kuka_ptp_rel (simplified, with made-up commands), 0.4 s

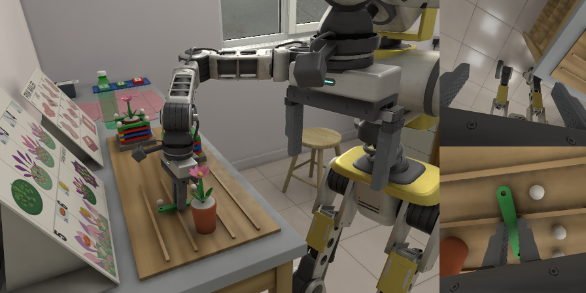R joints 94 48 -102 99 -94 78 62, 479 -227 917, 10 -2 -99, -17 -99 1, 14. L joints 130 30 -109 87 -57 95 -128, 447 140 1152, 0 0 -100, 0 -100 0, 110. Torso joints 405. Base. Camera 770 339 1355, -54 -72 -43, -78 62 -7

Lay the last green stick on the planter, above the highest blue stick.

R: PTP_REL {A1 3.12, A2 4.78, A3 1.43, A4 3.32, A5 2.54, A6 3.98, A7 -1.07}
R: GRIP(10.5)
L: PTP_REL {A1 0.05, A2 -0.02, A3 0.02, A4 0.07, A5 0.02, A6 0.00, A7 0.09}
